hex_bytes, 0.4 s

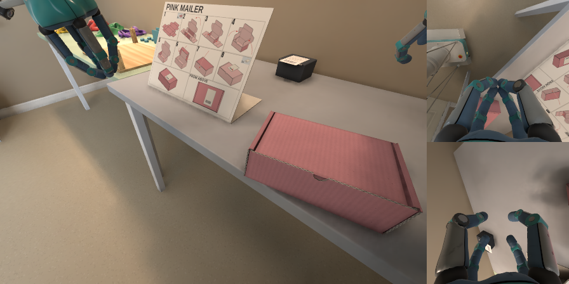R 388 84 337, 42 81 41, -91 36 22, 50, tips 0 -32 123, 32 0 123, 0 31 123, -31 0 123. L -194 107 319, 16 97 17, -71 -1 70, 4, tips 0 9 123, 9 0 124, 0 -9 123, -9 0 123. Base. Head -2 42. Camera 1101, 0 66 75, 100 0 0

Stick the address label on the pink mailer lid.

7FC80280E8008008009AA8008008008008008008008008008008008007F481080A800800800F8A80080080080080080080080080080080080083A7D08FE800800
